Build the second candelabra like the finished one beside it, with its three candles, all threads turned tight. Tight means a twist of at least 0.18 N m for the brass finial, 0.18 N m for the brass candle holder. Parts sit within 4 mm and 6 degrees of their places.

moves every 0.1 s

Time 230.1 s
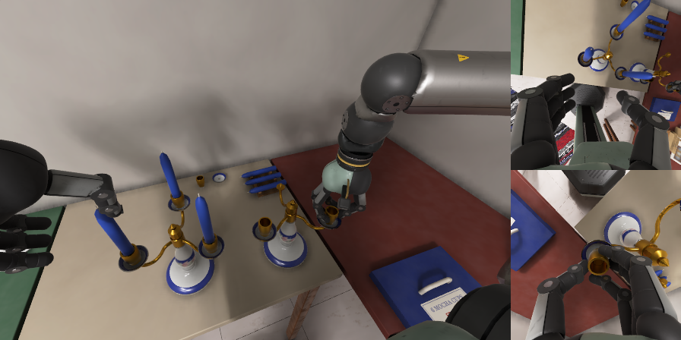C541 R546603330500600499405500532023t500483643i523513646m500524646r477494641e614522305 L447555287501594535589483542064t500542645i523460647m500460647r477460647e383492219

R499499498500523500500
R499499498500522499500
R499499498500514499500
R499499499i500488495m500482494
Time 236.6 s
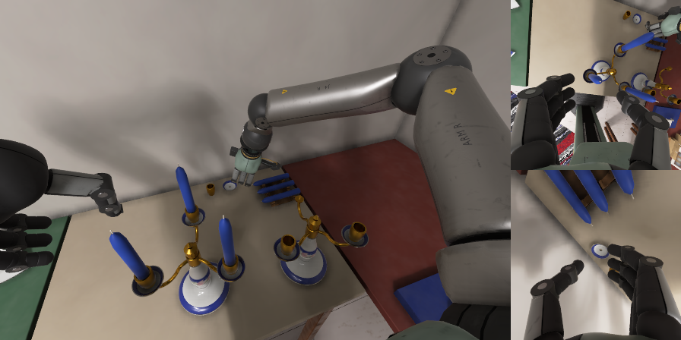C541 R490625388481590539478535409036t500472645i523526647m500526647r477526647e569530331 L447555287501594534589483542064t500542645i523460647m500460647r477460647e386492217

B540520501
R502496495501500500500 B530515500
B519509500
hold
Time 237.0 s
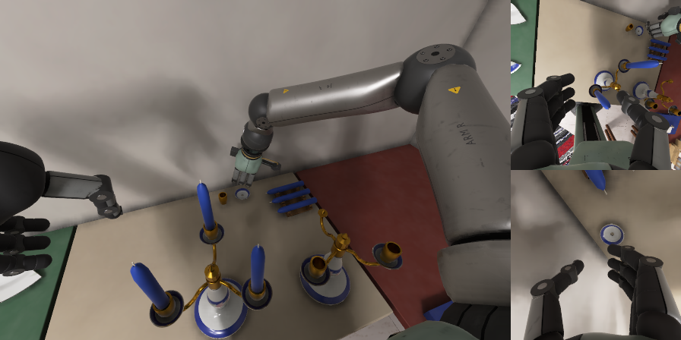C541 R491625387482590540478536409036t500472645i523526647m500526647r477526647e569530332 L448555286502594535589483542064t500542645i523460647m500460647r477460647e385492217

hold
hold
hold
hold
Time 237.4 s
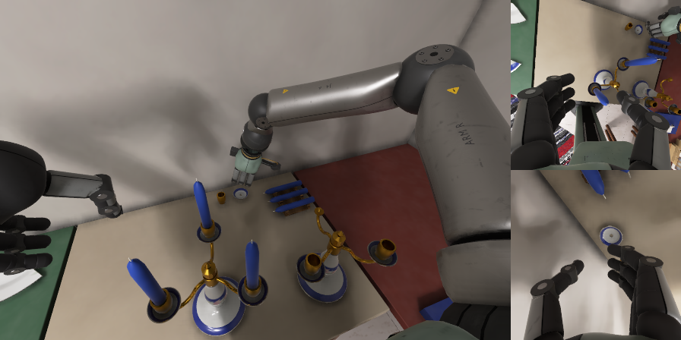C541 R490624388481590540478536409036t500472645i523526647m500526647r477526647e567530334 L447555286501594535589483542064t500542645i523460647m500460647r477460647e383492219

hold
hold
hold
hold
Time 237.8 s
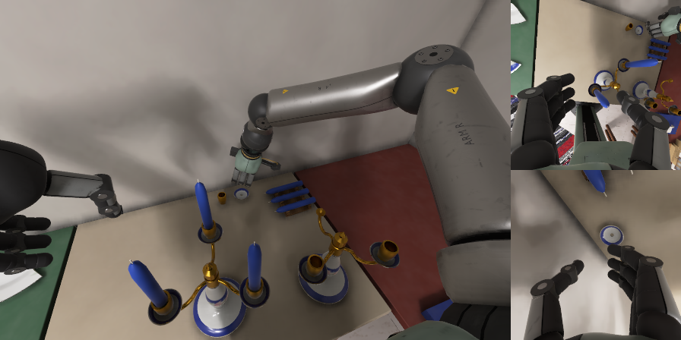C541 R490625388481590540478536409036t500472645i523526647m500526647r477526647e567530333 L447555286501594535589483542064t500542645i523460647m500460647r477460647e384492219

hold
R500496500496502499500t500497500i500503500m500503500r500503500
R499493500491505498500t500494500i500506500m500506500r500506500
R498496501485508497500t500491500i500509500m500510500r500510500
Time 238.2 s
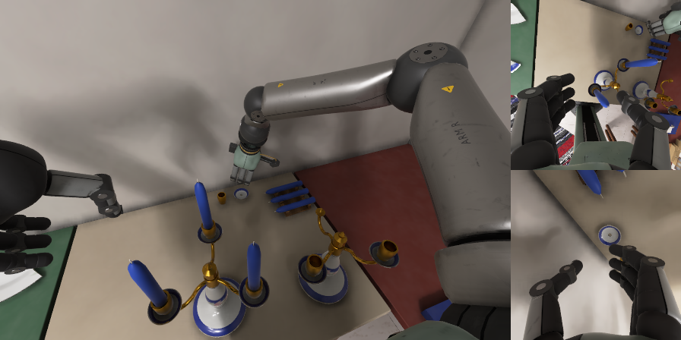C541 R490623388485593532475528407043t500469645i523530647m500529647r477529647e564529333 L447555286501594535589483542064t500542645i523460647m500460647r477460647e384492219

R498504500481509495500t500489500i500511500m500511500r500511500
R497510500480510494500t500488500i500512500m500512500r500512500
R497514500482511494500t500490500
R498521500487508495500
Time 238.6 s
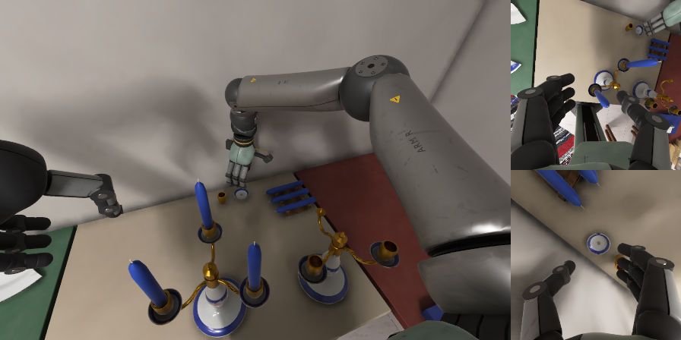C541 R489628388496600506461504408066t500458645i523541647m500541647r477541647e548534335 L447555286501594535589483542064t500542645i523460647m500460647r477460647e384492219

R499525499491505496500
R501521499495503498500
R501515499498502499500
R502509500499501499500
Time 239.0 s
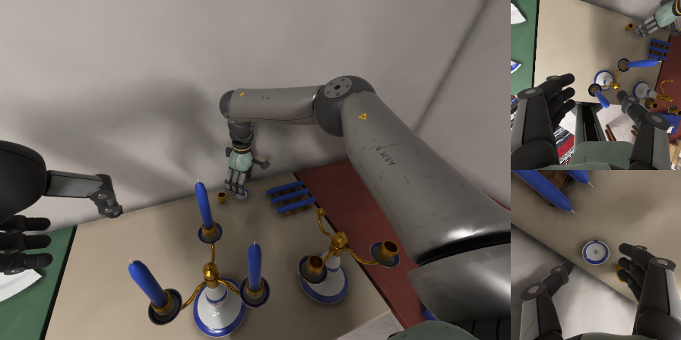C541 R489637388499600499458499409069t500456645i523543647m500543647r477542647e538541335 L447555286501594535589483542064t500542645i523460647m500460647r477460647e384492219

R501506499
R500503499
hold
hold
hold
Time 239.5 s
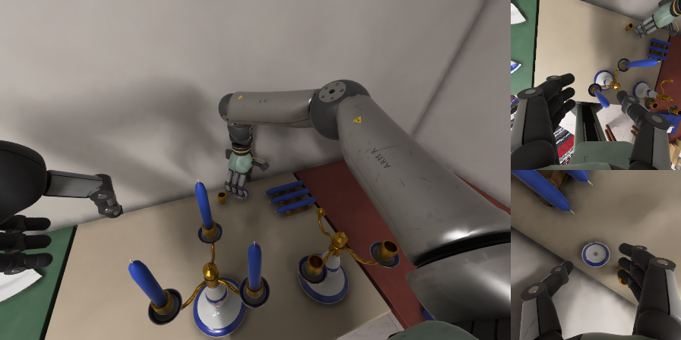C541 R489638388500600499457499410070t500456645i523543647m500543647r477542647e537543335 L447555286501594535589483542064t500542645i523460647m500460647r477460647e384492219

R501508498
R501517498500501500500
R501521498
R500518499
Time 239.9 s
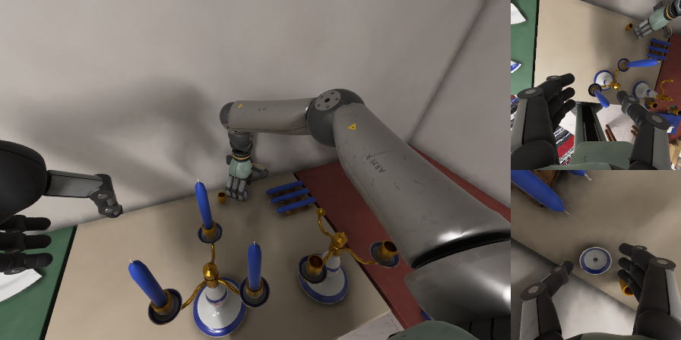C541 R489646388500600499457499410070t500456645i523543647m500543647r477542647e536547335 L447555286501594535589483542064t500542645i523460647m500460647r477460647e384492219

R501515498
R501510499
R501506499
R501504499
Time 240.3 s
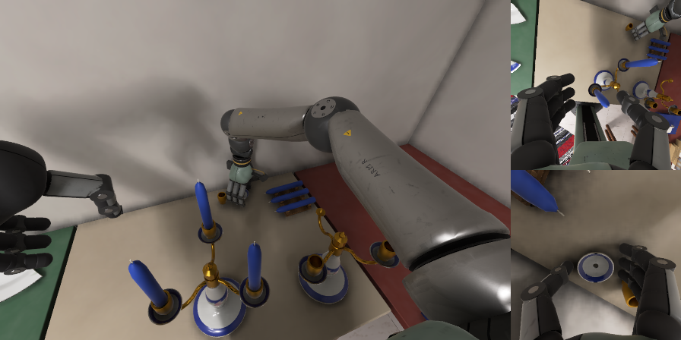C541 R489650388500600499457499410069t500456645i523543647m500543647r477542647e535550336 L447555286501594535589483542064t500542645i523460647m500460647r477460647e384492219

hold
hold
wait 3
Rt500504500i500497500m500497500r500497500
Rt500507500i500493500m500493500r500493500
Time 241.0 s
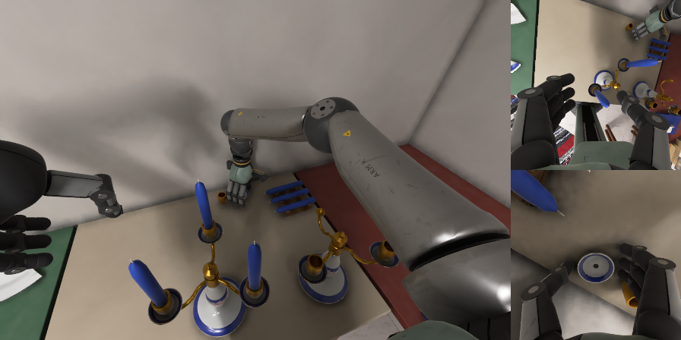C541 R489650388500600499457499410068t500456645i523542647m500542647r477541647e535551336 L447555286501594535589483542064t500542645i523460647m500460647r477460647e384492219

Rt500511500i500490500m500490500r500490500
Rt500512500i500488500m500488500r500488500
R501500498t500512500i500489500m500494500r500494500
Rt500505500i500495500m500495500r500495500
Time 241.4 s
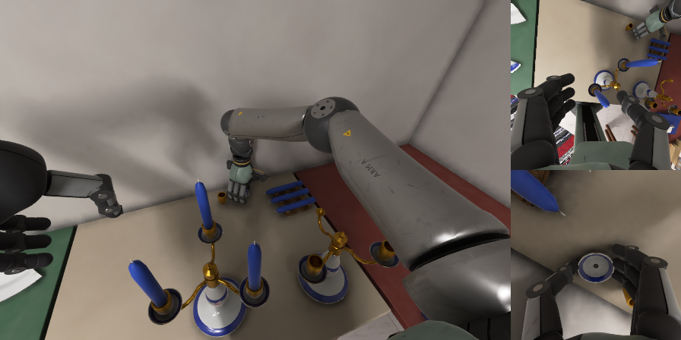C541 R489650388500600499457499410051t500465645i523530647m500533647r477531647e535550336 L447555286501594535589483542064t500542645i523460647m500460647r477460647e384492219

R501501498t500501500i500499500m500499500r500499500
Rt500503499i500500499m500496499r500497499
Rt500507499i500498499m500495499r500496499
R501500498t500510498i500496499m500494499r500495499
hold
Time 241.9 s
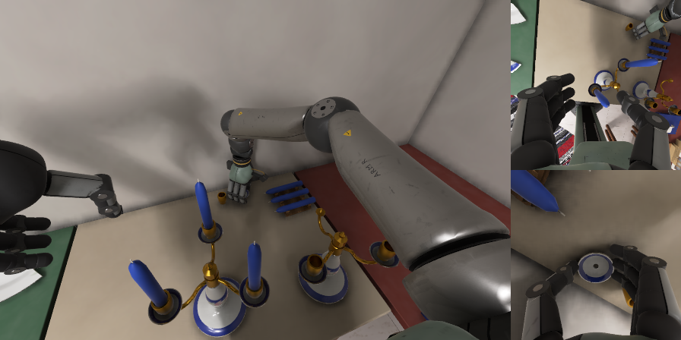C541 R489650388500600499457499410050t500465645i523528646m500532647r477530647e535550336 L447555286501594535589483542064t500542645i523460647m500460647r477460647e384492219

Rm500494499r500495499
Rm500493499
Ri500499500
hold
R501494499
R502484498500501501500
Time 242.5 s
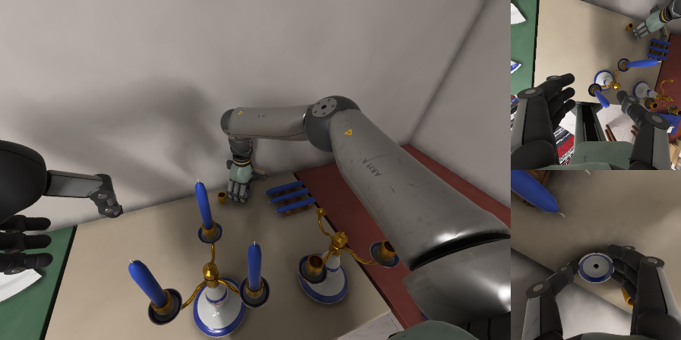C541 R489648388500600499457499410049t500466645i523526646m500532647r477530647e536550336 L447555286501594535589483542064t500542645i523460647m500460647r477460647e384492219

R507474493500503501500
R516468484500505500500
R524465477500507500500
R529468474499508500500
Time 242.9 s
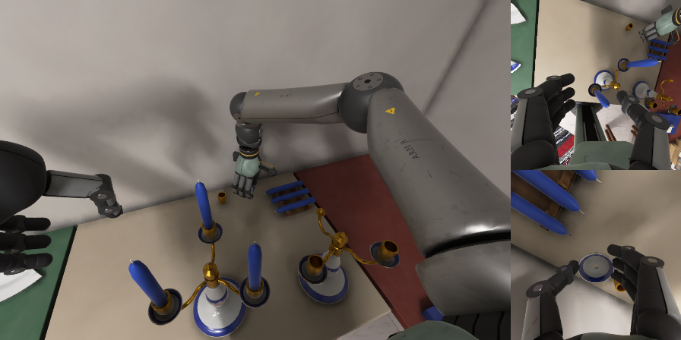C541 R496635380499600500449499414049t500466645i523526646m500532647r477530647e549540337 L447555286501594535589483542064t500542645i523460647m500460647r477460647e384492219

R531470472499508500500
R530472471499508500500
R531472471499509500500e541477489
R531472470499509500500e538473485
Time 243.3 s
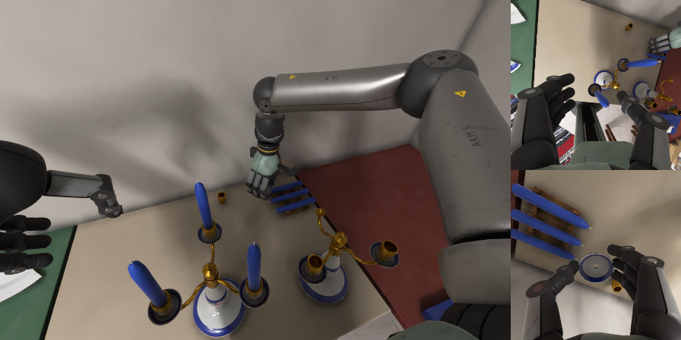C541 R510623368499600499438499421049t500466645i523526646m500532647r477530647e570532333 L447555286501594535589483542064t500542645i523460647m500460647r477460647e384493219

R531471469499509500500e537479484
R532471469499510500500e536479481
R532471470499511500500e535481479
R531472471499511500500e533482477
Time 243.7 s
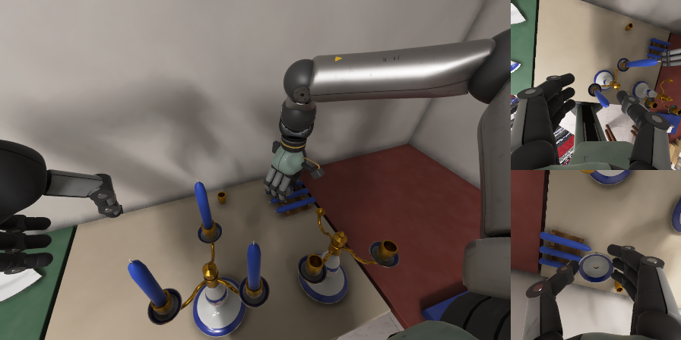C541 R523611356498600499427498432049t500466645i523526646m500532647r477530647e587522325 L447555286501594535589483542064t500542645i523460647m500460647r477460647e384492219

R530473471499511500500e532484476
R530474471499511499500e531489476
R527479474499510499500e526490477
R521486479499509500500e520493481
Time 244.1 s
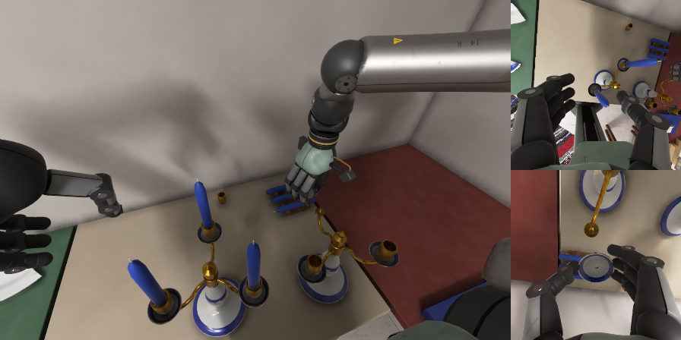C541 R536601344498600499417498444049t500466645i523526646m500532647r477530647e601517314 L447555287501594535589483542064t500542645i523460647m500460647r477460647e383493219

R515492485500507500500e514498488
R510499490499505499500
R505502494499503499500
R502503497500502500500
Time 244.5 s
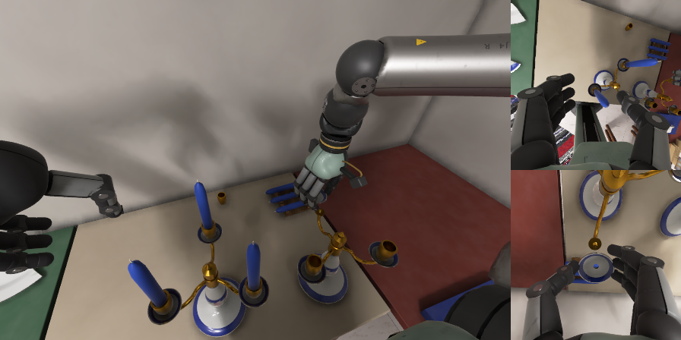C541 R539602341498600499414498450049t500466645i523526646m500532647r477530647e606517310 L447555287501594535589483542064t500542645i523460647m500460647r477460647e383493219

R501502498500501500500
hold
hold
hold
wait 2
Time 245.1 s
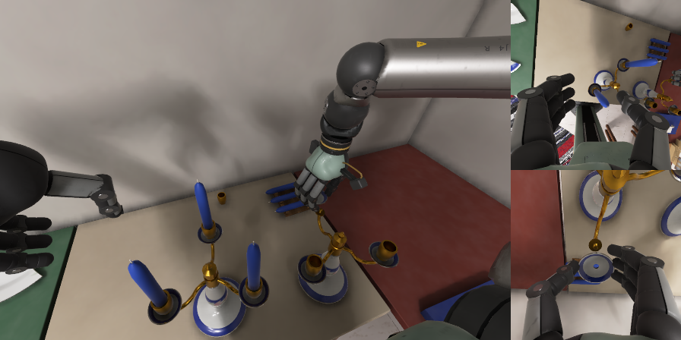C541 R540602341498600499413498450049t500466645i523526646m500532647r477530647e606518310 L447555287501594535589483542064t500542645i523460647m500460647r477460647e383492219

hold
hold
R499500499
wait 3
R503500491
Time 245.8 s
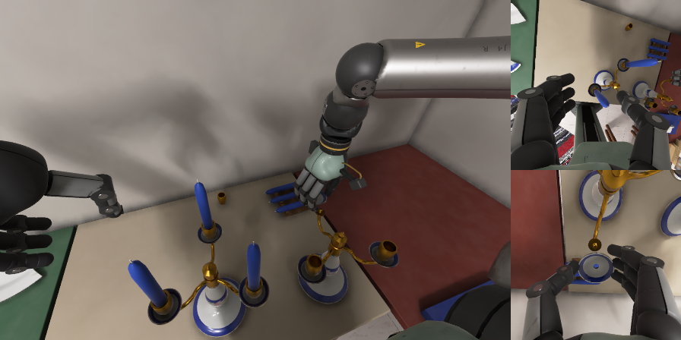C541 R540602340498600499413498450049t500466645i523526646m500532647r477530647e606518310 L447555287501594535589483542064t500542645i523460647m500460647r477460647e383492219

R506502485
R507502485499500499500
R505501489
R503501492
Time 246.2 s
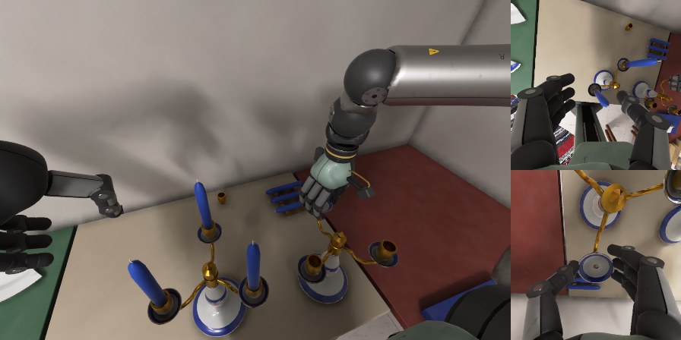C541 R542604335499600498413498450049t500466645i523526646m500532647r477530647e609520309 L447555287501594535589483542064t500542645i523460647m500460647r477460647e383493219

R502501494
hold
hold
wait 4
R501500500
